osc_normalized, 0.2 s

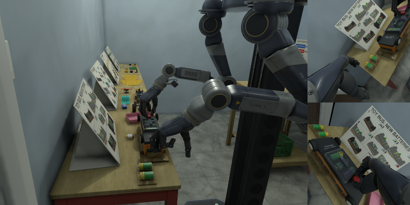R 378 -148 112, 0 -1 -100, 93 37 0, 16, tips 16 31 125, 24 62 125, 7 63 125, -10 41 60, -21 40 54. L 350 254 153, 0 -1 -100, -91 42 0, 90, tips 15 5 124, 23 -99 126, 6 -100 125, -10 -40 66, -21 -39 60. Base. Camera 496 844 530, -13 -93 -34, -99 13 2

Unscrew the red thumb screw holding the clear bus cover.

[0.004, 0.000, 0.001, 0.007, 0.000, 0.640, 0.98, 0.000, 0.000, 0.000, 0.000, 0.000, 0.000, 0.000, 0.000, 0.000, 0.000, 0.000, 0.000, 0.000, 0.000, 0.000, -0.002, -0.002, 0.001, 0.000, 0.000, 0.000, -0.87, 0.000, 0.000, 0.000, 0.000, 0.000, 0.000, 0.000, 0.000, 0.000, 0.000, 0.000, 0.000, 0.000, 0.000, 0.000, 0.000, 0.000, 0.000]
